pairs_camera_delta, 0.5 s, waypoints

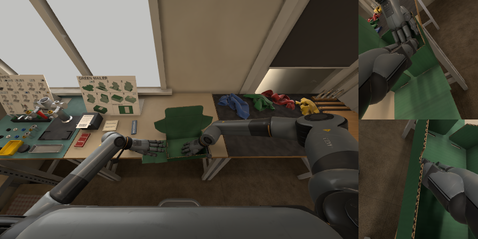R 117 213 745, 33 64 69, -90 -1 44, 28, tips 57 103 74, 33 143 97, 6 153 102, -22 144 97. L -186 198 695, 9 60 80, -97 22 -6, 28, tips 57 -104 74, 33 -143 97, 6 -153 101, -22 -145 97. Base. Head 0 52. Camera 1547, 0 -62 -79

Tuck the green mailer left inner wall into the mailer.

R: position x=+5 y=+10 z=+4 rotation rx=-2.0 ry=+2.5 rz=-2.9 grip=-15 thumb thumb_x=+3 thumb_y=-1 thumb_z=+0 index index_x=+0 index_y=+0 index_z=+0 middle middle_x=+0 middle_y=-10 middle_z=+9 ring ring_x=+0 ring_y=-1 ring_z=+0 | L: position x=-62 y=+81 z=-35 rotation rx=+1.0 ry=-1.4 rz=-8.0 grip=+1 thumb thumb_x=+2 thumb_y=+0 thumb_z=+0 index index_x=+0 index_y=-1 index_z=-1 middle middle_x=+0 middle_y=+1 middle_z=+1 ring ring_x=+0 ring_y=+0 ring_z=+0 | base forward=+0 left=+0 turn_left=+0.0 | head pan=-0.1 tilt=+0.0
